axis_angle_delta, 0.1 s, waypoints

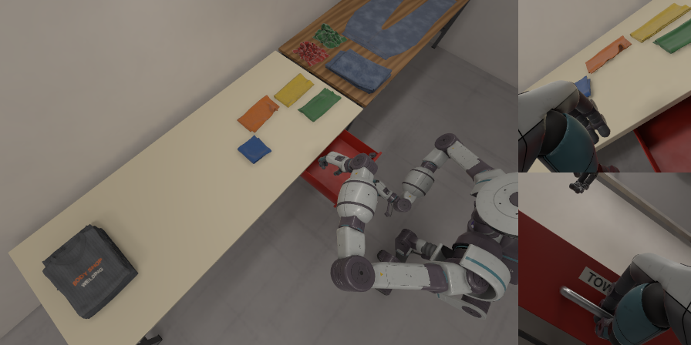R 572 -125 663, 82 -1 -57, 57 -1 82, 0, tips 22 52 152, 30 64 155, 7 59 151. L 754 112 976, 0 0 -100, -100 1 0, 44, tips 21 -26 153, 30 -90 154, 6 -90 154. Base. Camera 645 815 2178, 27 -33 -90, -74 -67 2

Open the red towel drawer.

right position: -1.3 -0.1 0.0; rotation: -0.34 0.94 0.08 0.5; gripper: 0.1; thumb: 0.4 3.1 -1.5; index: -0.1 -2.3 -1.2; middle: 0.0 -0.5 -0.3
left position: 0.0 0.0 0.0; gripper: 4.4; thumb: 0.0 0.0 0.0; index: 0.0 0.0 0.0; middle: 0.0 0.0 0.0
base: 0.0 0.0 0.0
